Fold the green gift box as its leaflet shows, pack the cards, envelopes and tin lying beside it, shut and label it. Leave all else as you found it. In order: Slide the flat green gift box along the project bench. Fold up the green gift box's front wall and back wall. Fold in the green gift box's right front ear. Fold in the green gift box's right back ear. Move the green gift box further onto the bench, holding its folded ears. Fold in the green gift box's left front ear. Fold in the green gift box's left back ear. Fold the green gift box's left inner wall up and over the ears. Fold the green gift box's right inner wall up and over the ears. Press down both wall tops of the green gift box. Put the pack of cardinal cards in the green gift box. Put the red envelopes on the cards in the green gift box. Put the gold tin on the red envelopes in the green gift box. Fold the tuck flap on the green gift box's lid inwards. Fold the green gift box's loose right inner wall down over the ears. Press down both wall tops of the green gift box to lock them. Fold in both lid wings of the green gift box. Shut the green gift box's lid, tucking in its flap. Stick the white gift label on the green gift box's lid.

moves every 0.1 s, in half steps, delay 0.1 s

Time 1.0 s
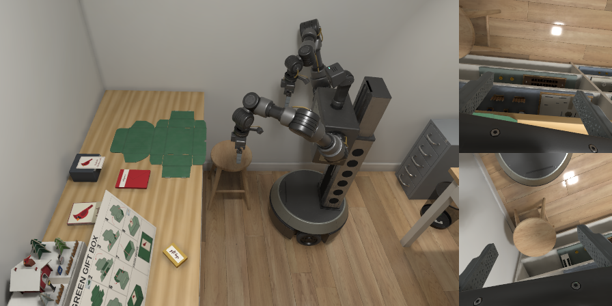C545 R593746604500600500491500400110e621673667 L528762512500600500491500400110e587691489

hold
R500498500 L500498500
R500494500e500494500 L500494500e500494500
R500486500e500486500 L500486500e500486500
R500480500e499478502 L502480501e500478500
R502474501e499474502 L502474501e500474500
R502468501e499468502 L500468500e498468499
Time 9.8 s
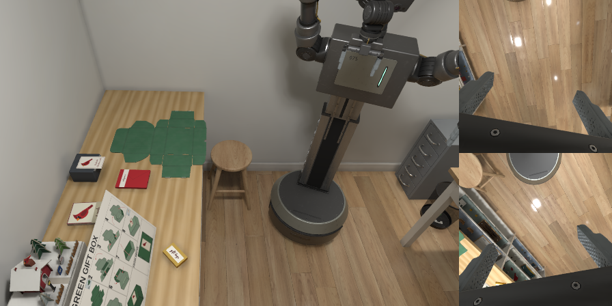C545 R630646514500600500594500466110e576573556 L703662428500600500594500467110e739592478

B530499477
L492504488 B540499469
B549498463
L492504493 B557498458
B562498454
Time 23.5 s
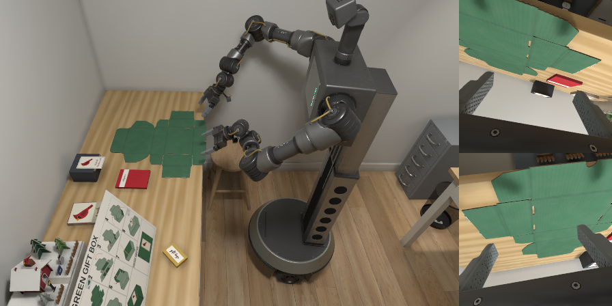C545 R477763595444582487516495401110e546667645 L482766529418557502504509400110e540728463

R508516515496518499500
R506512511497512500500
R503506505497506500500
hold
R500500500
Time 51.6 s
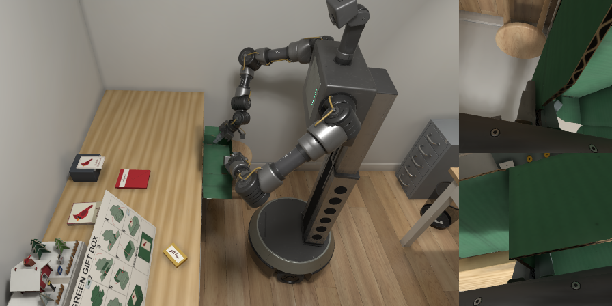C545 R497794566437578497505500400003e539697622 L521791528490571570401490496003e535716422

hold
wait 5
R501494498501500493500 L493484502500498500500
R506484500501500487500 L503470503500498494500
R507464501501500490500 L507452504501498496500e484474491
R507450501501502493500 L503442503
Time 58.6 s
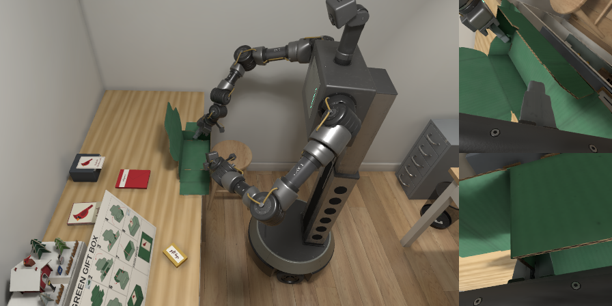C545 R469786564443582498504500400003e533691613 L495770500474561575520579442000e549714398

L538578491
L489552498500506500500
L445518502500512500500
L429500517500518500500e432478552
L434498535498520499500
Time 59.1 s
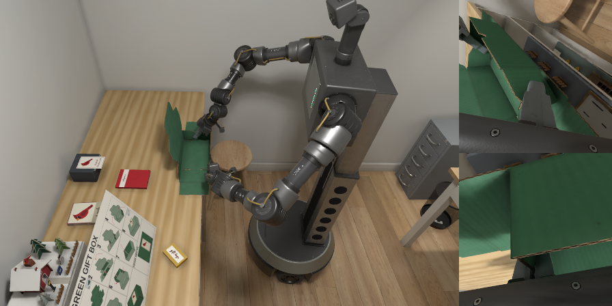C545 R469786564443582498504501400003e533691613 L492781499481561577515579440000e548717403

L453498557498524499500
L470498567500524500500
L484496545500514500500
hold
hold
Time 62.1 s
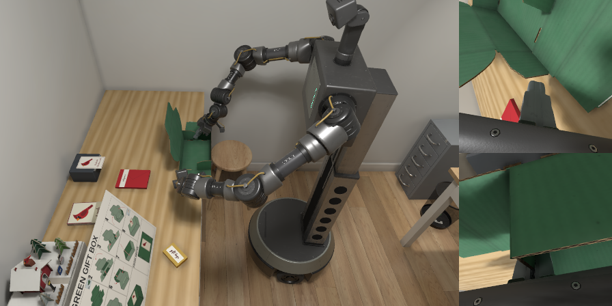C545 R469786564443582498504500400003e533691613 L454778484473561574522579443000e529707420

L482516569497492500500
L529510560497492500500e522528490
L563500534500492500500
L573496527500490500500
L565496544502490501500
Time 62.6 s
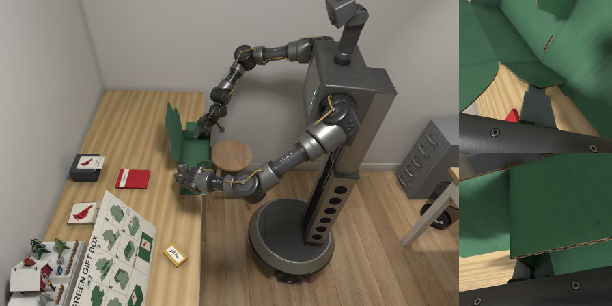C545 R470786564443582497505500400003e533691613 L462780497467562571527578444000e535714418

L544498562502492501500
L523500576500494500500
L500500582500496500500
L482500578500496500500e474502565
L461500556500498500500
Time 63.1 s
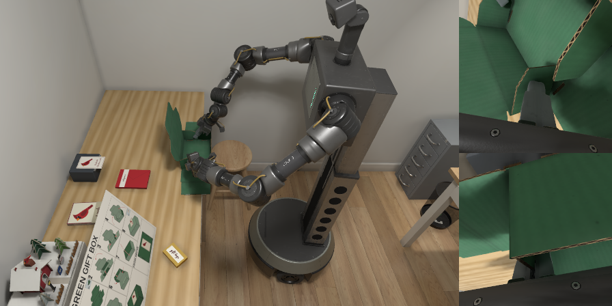C545 R469786565443582498504500400002e533691613 L466780516463562569530579446000e536719427

L452500540
L466500521
L495498503
L535496469
L567490439
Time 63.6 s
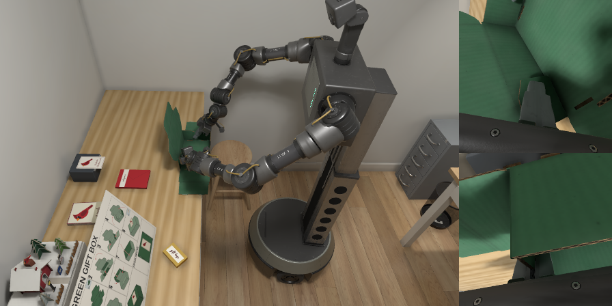C545 R469786565443582498504500400002e533691613 L462780520463562569530579446000e533718432

L574486419
L569484412499498504514e554498390
L554490406494496513500
L545496401489494522529
L548502406488492526500
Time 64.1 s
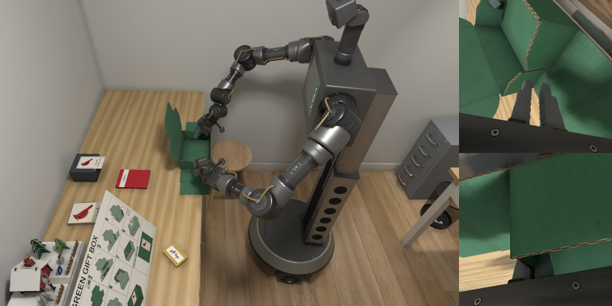C545 R469786564443582498504500400002e533691613 L477777498457562566526578444019e545719408

L560508417485492529522
L575514433484492531500
L583526448484490531517e592518456
L573552460485490529500e584534483
L553578470488492526505e572548512
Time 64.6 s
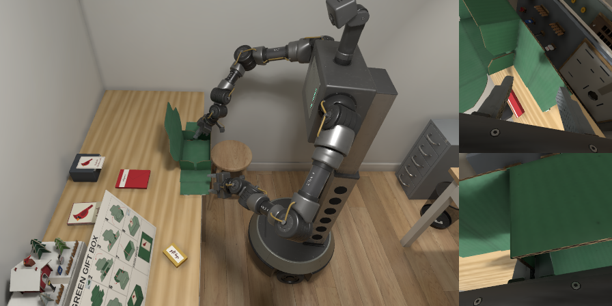C545 R470786564443582498504500400002e533691613 L496781479436556553510574434060e568721390

L527594478491494519500e549552532
L502596483494496513500e525546544
L480576490
L466550494499498502500
L460528497
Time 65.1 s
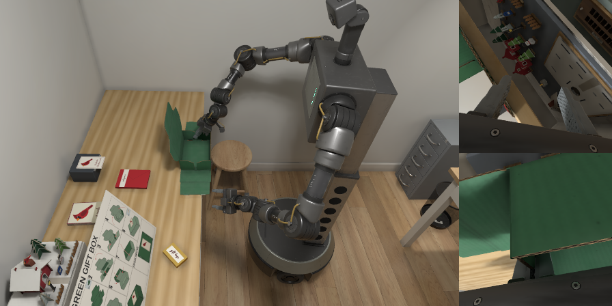C545 R469786564443582498504500400002e533691613 L496804474427550547503571430065e577733399

L464518495
L479510497
L493502499
hold
hold
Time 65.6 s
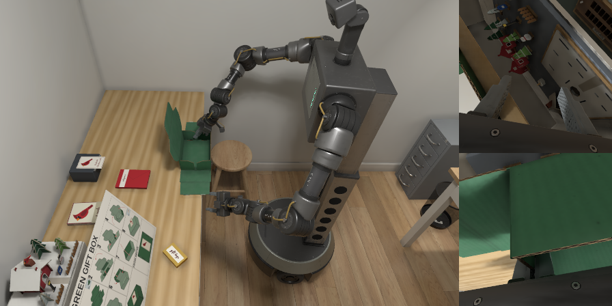C545 R469786564443582498504500400002e533691613 L491806474427550547503571430065e575734402

L500482497
L500464497
L497446497
L496434502e489470467
L493428508
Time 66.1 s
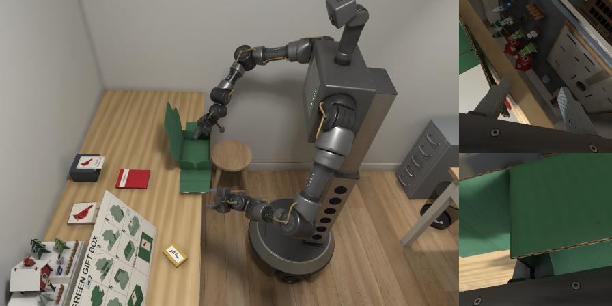C545 R469786564443582497504500400002e533691613 L491796473427550547504571429065e574729396

L494428516
L490432526
L485434532
L478442540
L472450544
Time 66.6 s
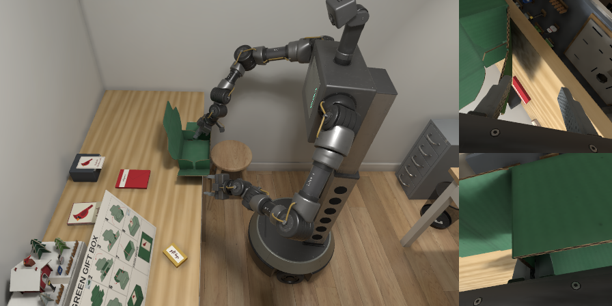C545 R469786565443582498503499400003e533691613 L488778480428551547504571429065e569725394

L465456549e458500527
L462462555e454502534
L461470556e456506541
L461476556e459506547
L462482555500502497500
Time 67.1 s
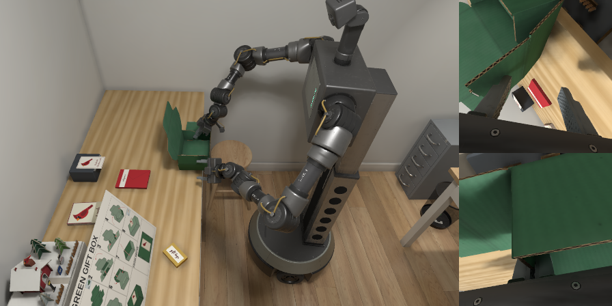C545 R469786564443582498504500400002e533691613 L477769495427550547503571429065e558726404

L468486554500504497500
L474494551500506494500
L479504551499508492500
L482514545495508490500
L480522541491510489500
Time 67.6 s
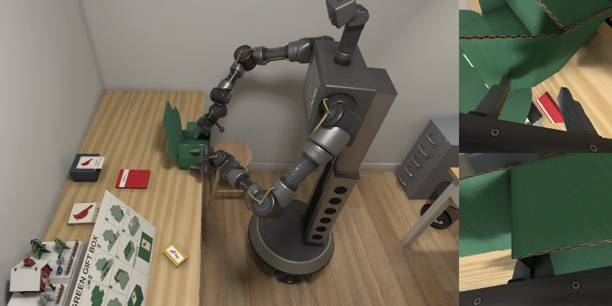C545 R469786565443582498503500400003e533691613 L471768508433555550503569428065e548726416

L472524532484510488500
L470524519477508487494
L478524510471504491500e456476544
L490524505469500496489e464480541
L500528503467500498500
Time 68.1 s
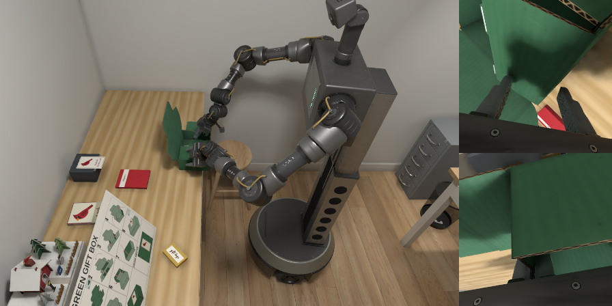C545 R469786565443582499503500400003e533691613 L465774514441570541504553415055e537721427

L500530500466500497492
L500528497464500498500
L501526498464500498490
L501526493467500498487
L501524493470500498490
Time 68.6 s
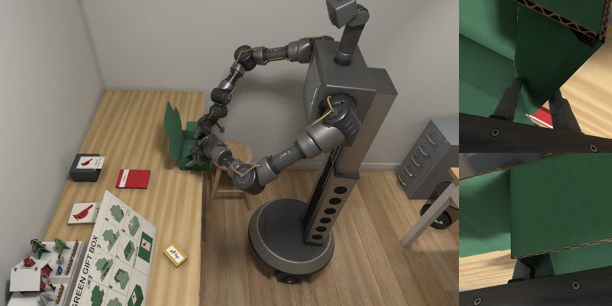C545 R469786565442582498504500400002e533691613 L465780512442580516505523403034e532719439

L501524490469500496500
L501518493467500498490
L501510490467500498500
L501508490473500497490
L501508487481500497490
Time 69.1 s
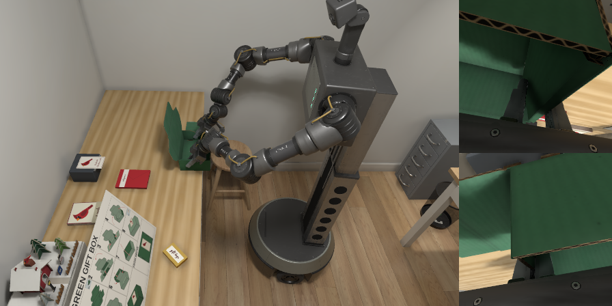C545 R469786565443582498504500400002e533691613 L465782511442582496504498400023e530718450

L499510483487498497490e495494514
L499510483493498496500
L498508485494498498500
L499508489494496498500
L498508490497496497490
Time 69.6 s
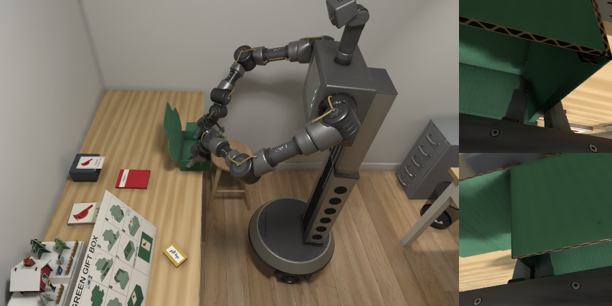C545 R469786564443582498504500400002e533691612 L465782510442582498504500400020e530718448

L499508492498498499500
L498508493498498499490
L498508493497498497491
L498508493494498498491
hold
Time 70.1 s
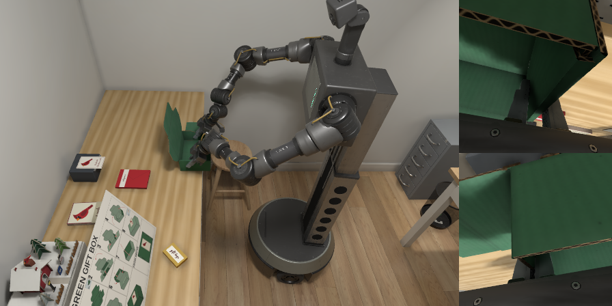C545 R469786564443582498504500400002e533691613 L465782510443582500504502400017e530718447

hold
hold
hold
hold
hold
L498504496
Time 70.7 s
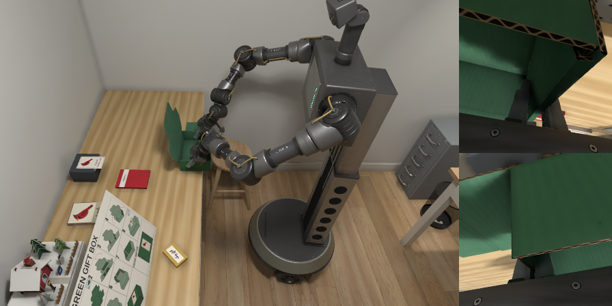C545 R469786564443582498504500400002e533691613 L465782510443582499504502400016e530718447

L498500496
L498498496
L498494496497500500493
L500496497497500500494
L500498497497498500494
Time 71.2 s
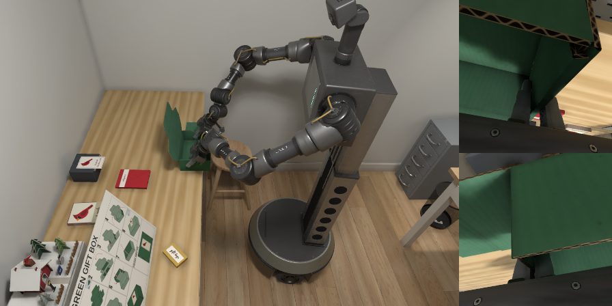C545 R469786564443582498504500400002e533691613 L465781509443582499504501400012e530718447

L500498500498498499495
hold
hold
hold
hold
hold
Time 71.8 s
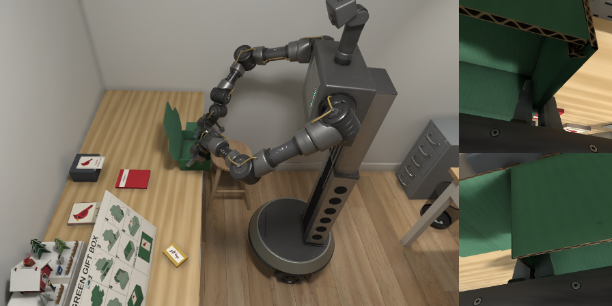C545 R469786564443582497504500400002e533691613 L465781509443582497504499400009e530718448

R500500506502498501520 L500504500
R501500511502498501540 L500506500
R501500514500500500540 L500506497
R502494510500500500528 L501502498500500500500
R519468509
R540440509 L500502500
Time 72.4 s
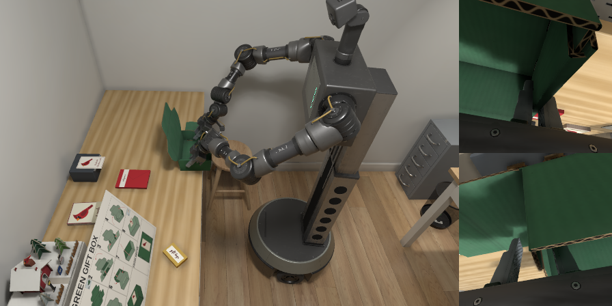C545 R470785567443582498504500400042e533690615 L465782509443582497505500400009e530718447

R552430514497500500500e511456555
R551440521490500502500e521462564
R543476548475502504500e556488597
R535512576458504506504e596518624
R533528593448506508500e617532624
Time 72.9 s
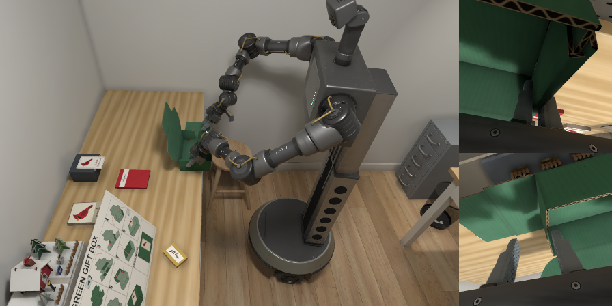C545 R482773575442580488504488401049e546684640 L465782509443582498504500400009e530718447

R533528596445504511503e620536603
R531530592445504511500e610536578
R532536582448504510510e592542549
R536558559454504510500e568562517
R535580536462504509503e544580486
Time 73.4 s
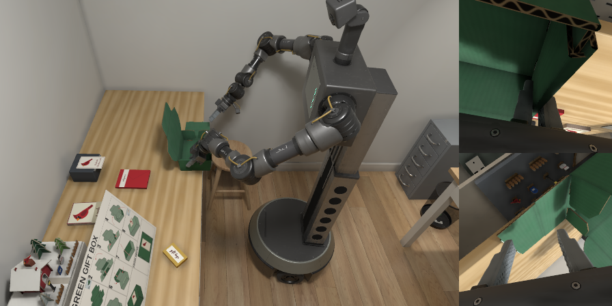C545 R491782598435561456502443418062e571695657 L465782509443582498505500400009e530718447

R518596519473502506500e517588459
R494594510485502502500
R476570503493500502500
R467544501
R460524500
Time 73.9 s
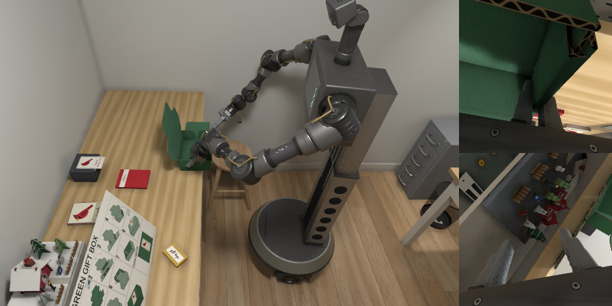C545 R492803602432550446504429430065e571715644 L465782509443582498505500400009e530718447

R463518500
R476510500
hold
hold
hold
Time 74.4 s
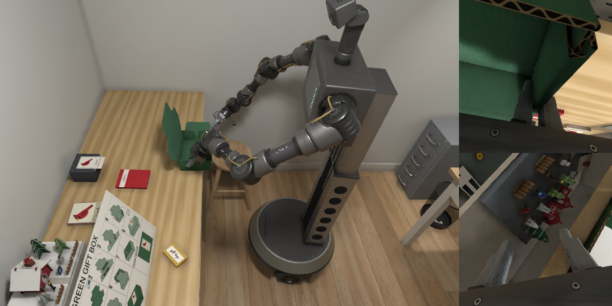C545 R486806602432550446504429429065e569718639 L465782509443582498505500400009e530718447

R500482503
R499464504
R497446503
R497434497
R495428490e496440541
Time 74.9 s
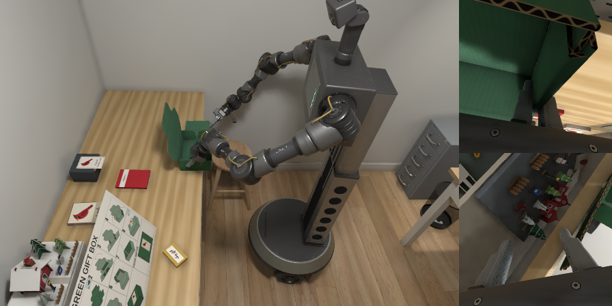C545 R485798602432550447503430429065e569709647 L465782509443582497505500400009e530718447

R493428483e494442534
R491432474e493452526
R488434465
R480442459
R473448452
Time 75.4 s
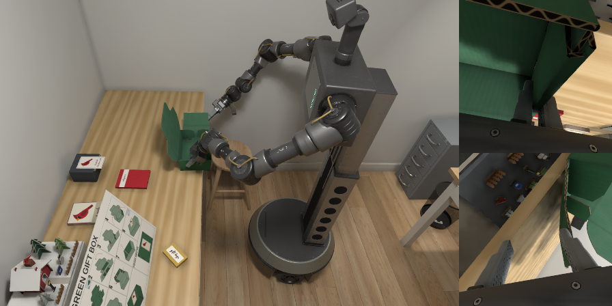C545 R483779596432550447503430429064e567697654 L465782509443582498506501400009e530719447

R468456445
R466462441
R465470440e462490474
R465476440e458492469
R466480441500500497500 L502502501
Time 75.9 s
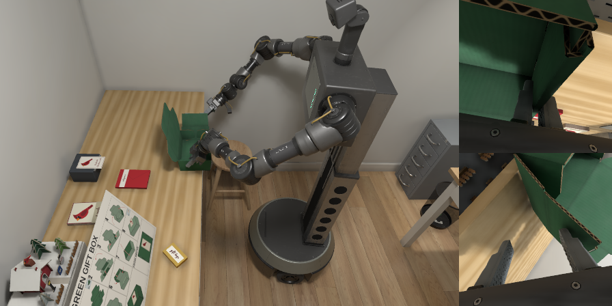C545 R475769581432550447504430429064e558693648 L465782509443582497506500400009e530718448

R472488444501498496500
R477494445500494494500
R482504447501492493500
R484514451505492491500
R483524456511490491500e456492453
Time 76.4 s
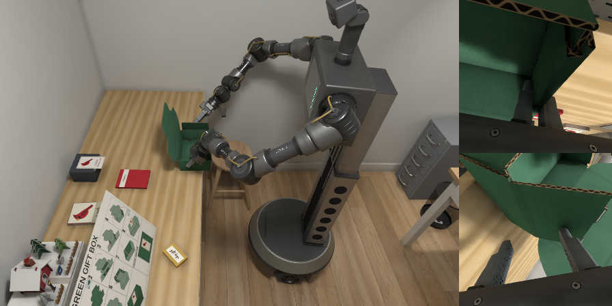C545 R469768567437554444503430429064e550694639 L465782509443582497506500400009e530718448

R475526465518490489500e450482448
R469524478525492490495
R478524489529496494500
R492524493533500499490
R500528497534500501500
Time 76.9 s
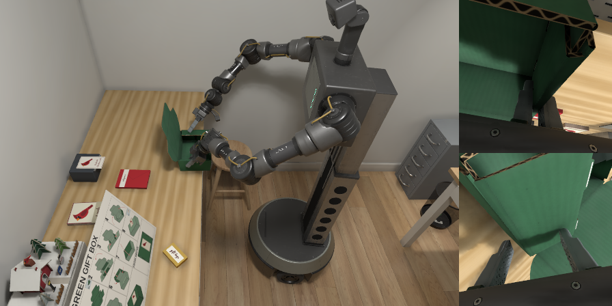C545 R463773560445567450504443418065e540690629 L465782509443582496506500400009e530719448

R498530499534500501481
R499528502534500501500
R502526504535500499481e476488455
R500526506533500499500e476490452
R502528504530500500490
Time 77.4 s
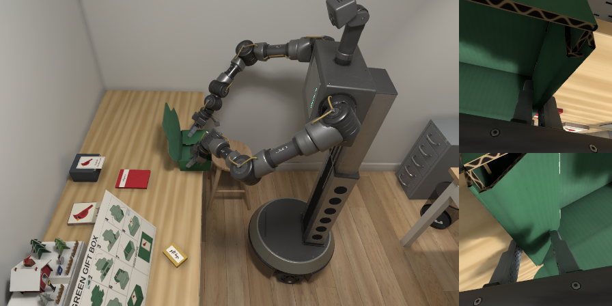C545 R463779561444579476504474403034e533686617 L465782509442581496506499400009e530718447

R501526508531500501490
R500518506533500499495
R499512507531500501500
R499506507527500500494
R501502508517500499500
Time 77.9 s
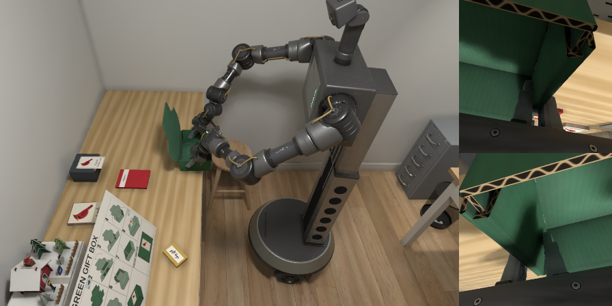C545 R463783563442582498505501400021e529686607 L465782509442582497505500400009e530718447

R499500510507502498490
R499498510501502498500
R499500510498502499492e497492500
R499498504498502499500e497492500
R499496502498502499495
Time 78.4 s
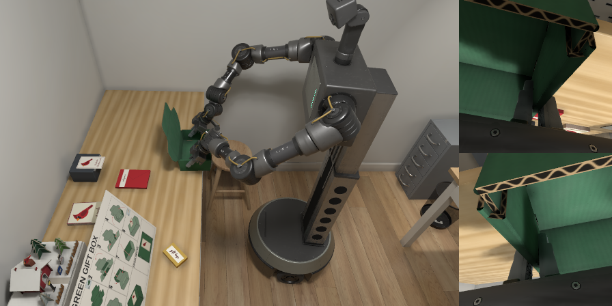C545 R463782564442582499506503400009e529685607 L465782509443582497505500400009e530718447

R500494500497502500495
R500496500496502499500
R498502499
R498506499
R500506500
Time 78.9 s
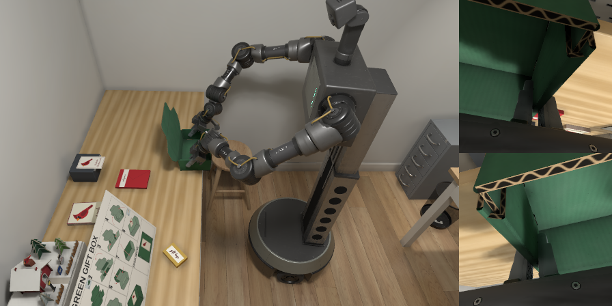C545 R463782564443582498505501400009e529685608 L465782509443582498505501400009e530719447

hold
hold
hold
R482496508500504500508 L475498507500504500508
R463492515500508500500 L449494516500508500500
